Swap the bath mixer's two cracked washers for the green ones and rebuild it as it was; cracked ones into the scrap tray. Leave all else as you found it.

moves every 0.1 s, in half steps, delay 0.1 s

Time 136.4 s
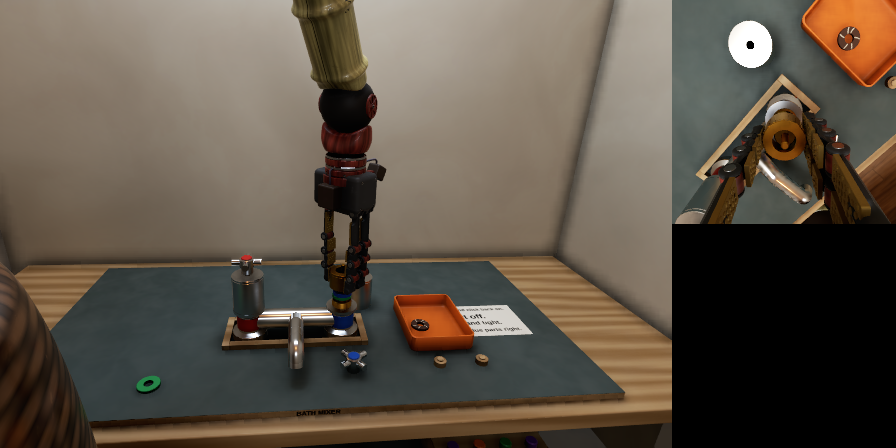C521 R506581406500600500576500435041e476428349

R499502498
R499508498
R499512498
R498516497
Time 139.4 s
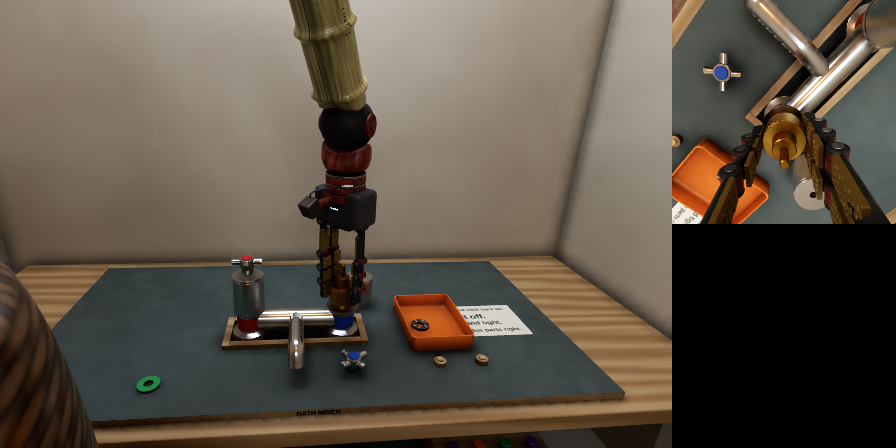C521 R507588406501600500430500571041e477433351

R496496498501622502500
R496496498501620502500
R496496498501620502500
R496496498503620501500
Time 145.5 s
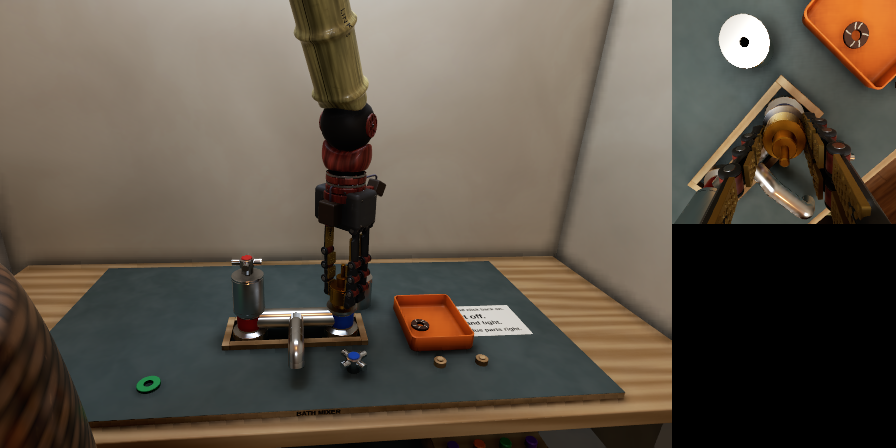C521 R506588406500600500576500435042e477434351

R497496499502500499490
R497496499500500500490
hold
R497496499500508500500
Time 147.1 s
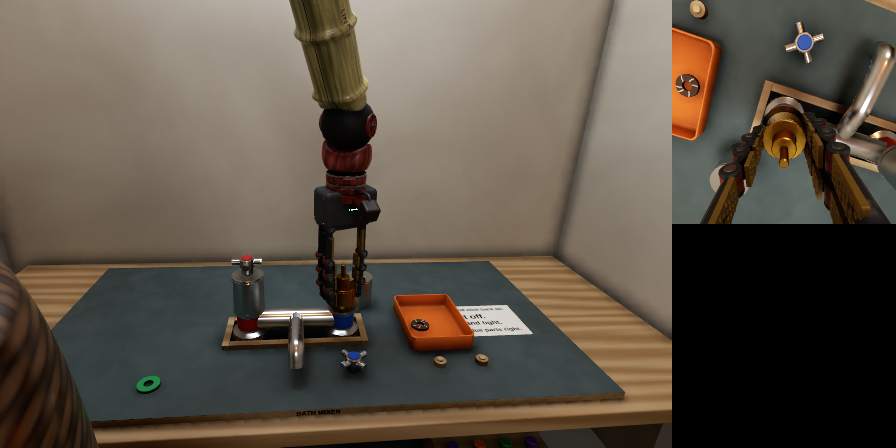C521 R507588406500600500406500465041e477434351

R495496496501622502500
R495496496501622502500
R493496497501620502500
R493496497501620502500
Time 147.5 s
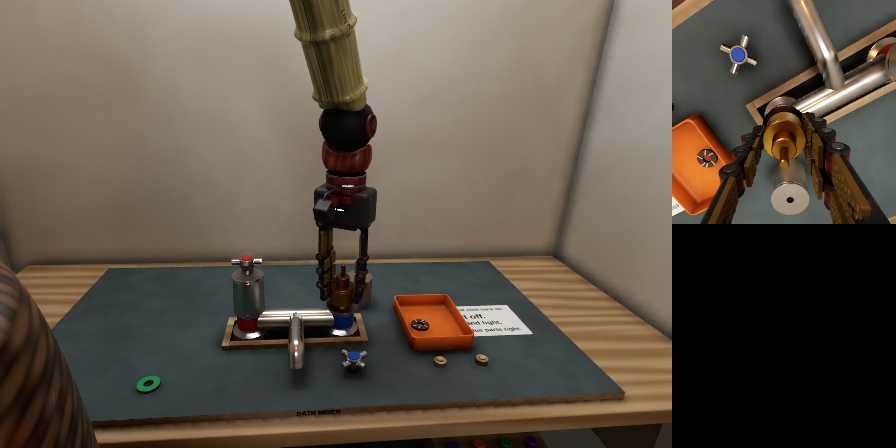C521 R507588406500600500411500547041e477433351

R493496497501620502500
R493496497501622502500
R494496499501622502500
R494496499501622502500
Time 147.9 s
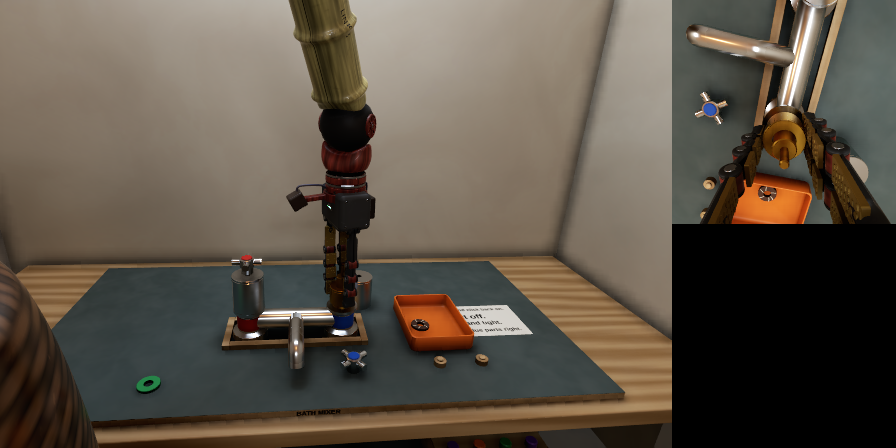C521 R507588406501600499475501597041e477434351

R494496499503620501500
R494496499503620501500
R494496499504620502500
R494496499503622501500
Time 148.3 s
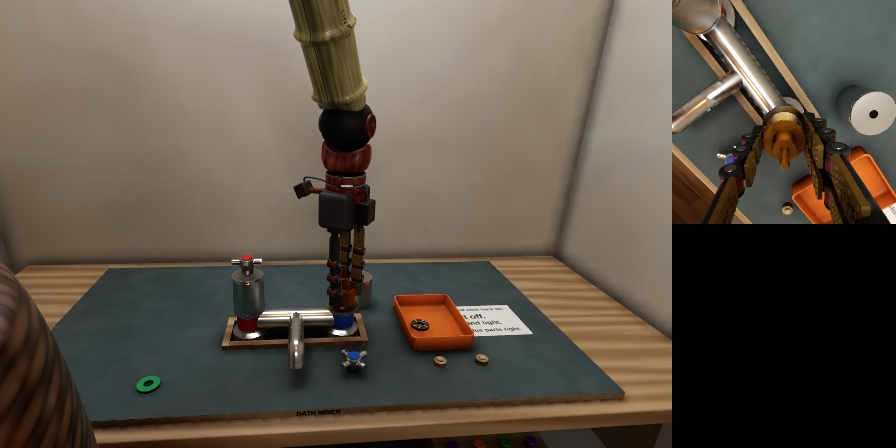C521 R507588406500600499555501583041e477434351

R494496499503622501500
R496496501503622501500
R496496501503620501500
R496496501502612499512
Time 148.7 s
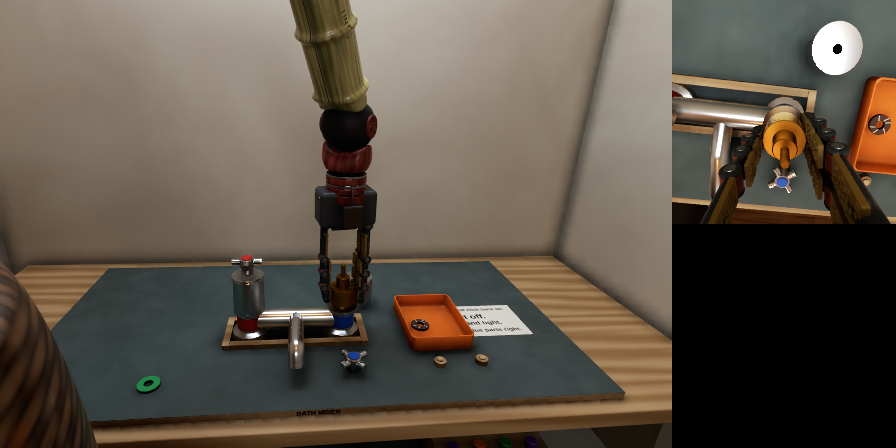C521 R506588406500600499599500515041e477434351

R496496501502574499500
R497496499502532499500
hold
hold
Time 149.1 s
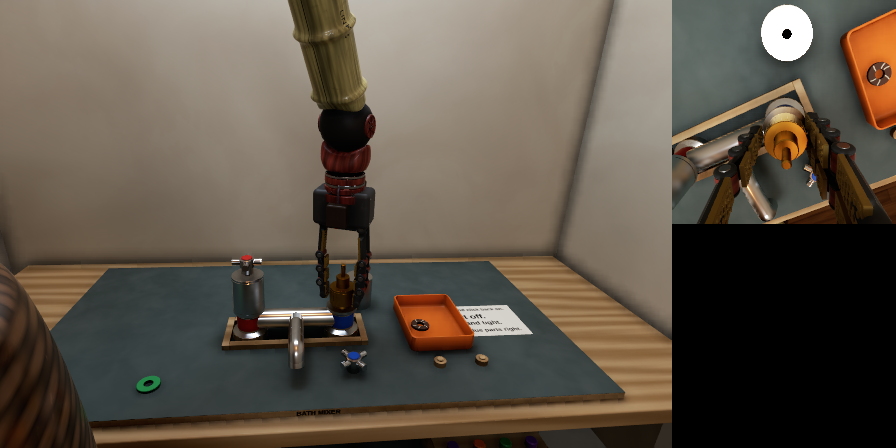C521 R506588406500600500596500471052e477434351

hold
hold
hold
R496496498500454500500
R496496498500408500500
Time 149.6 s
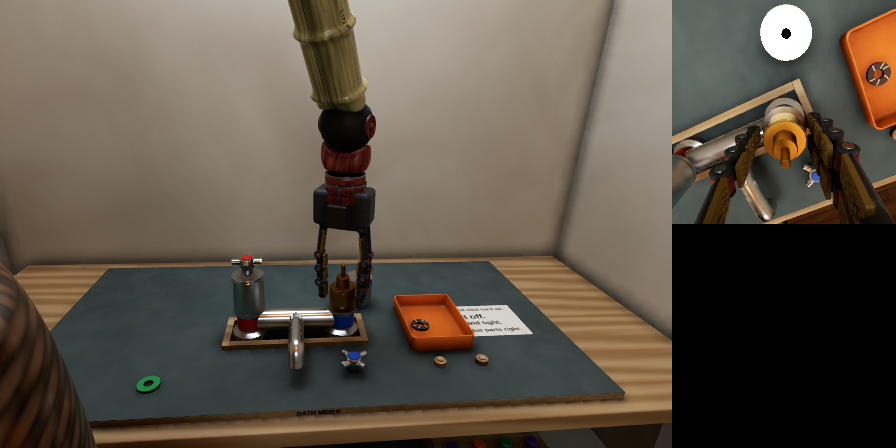C521 R506588406500600500596500473053e477434351

R496496498500380500500
R499498498500380500500
R499498498500380500500
R499496498500380500500
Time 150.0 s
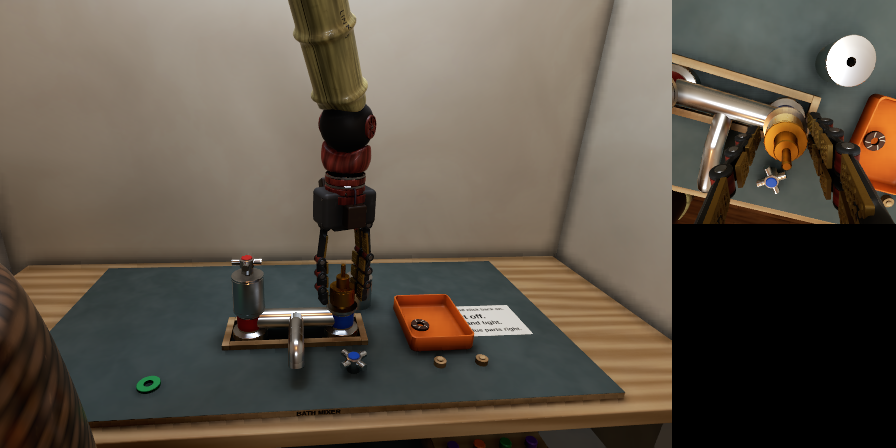C521 R506588406500600500586500550053e477434351

R499494498501378497500
R499496498501378497500
R498496497500380500500
R496496498500380500500
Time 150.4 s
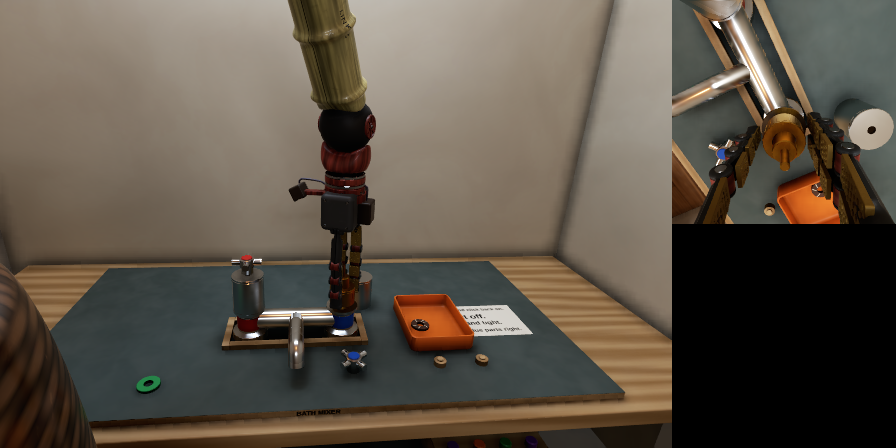C521 R506588406500600500520500598053e477434351

R499496498500380500500
R498498497499378498500
R499498498501380497500
R497496499502380499500
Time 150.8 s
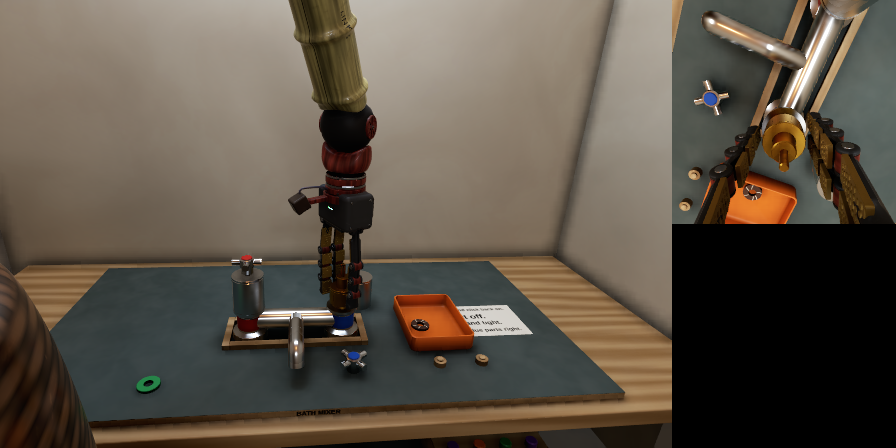C521 R506588406500600500440500580053e477434351

R497494499500380500500
R499496498499378498500
R499498498499378498500
R498498497500380500500
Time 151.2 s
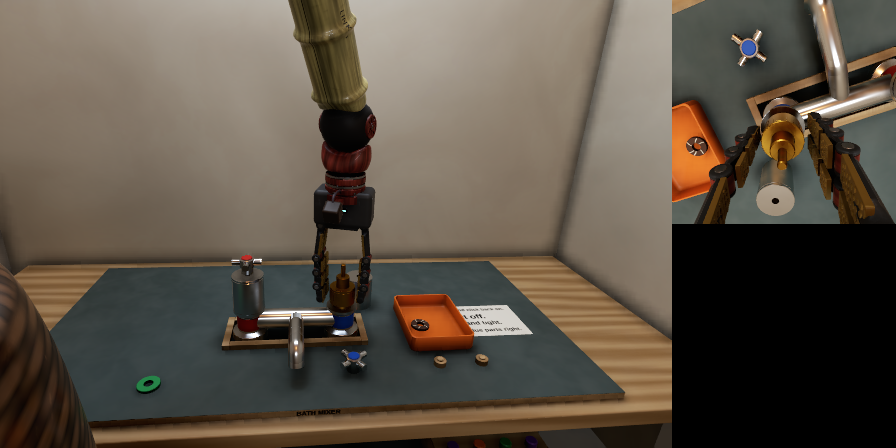C521 R506588406500600500400500509053e477434351

R497496499502380499500
R498494497502380499500
R498496497501380497500
R499496498499380498500
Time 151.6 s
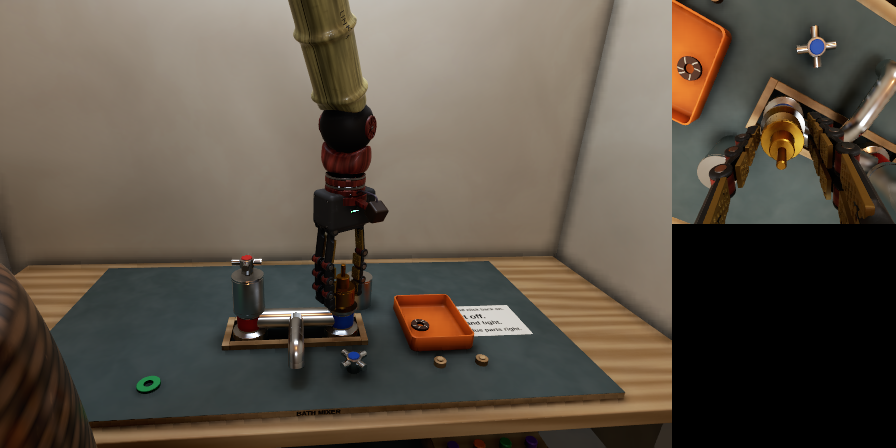C521 R506588406500600500426500433053e477434351

R497498499499378498500
R497496499500378500500
R496496498500380500500
R498496497500380500500
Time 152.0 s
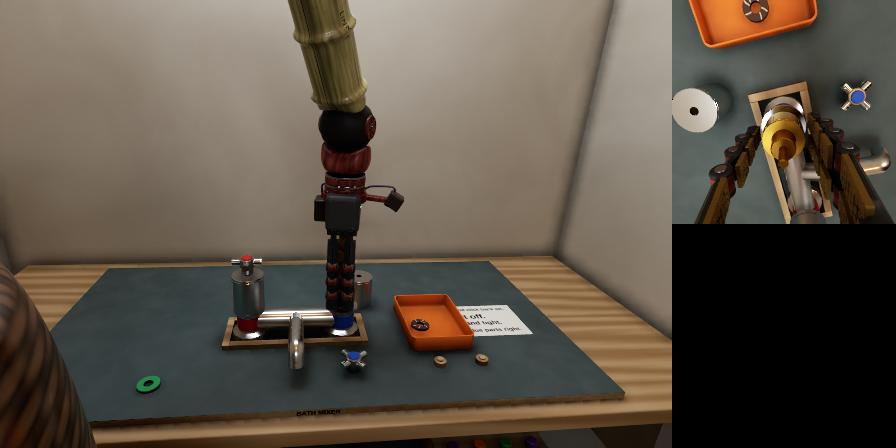C521 R506588406500600500501500400053e477434351

R499496498502380499500
R499496498502388499500
R499496498502426499500
R498496497500468500500
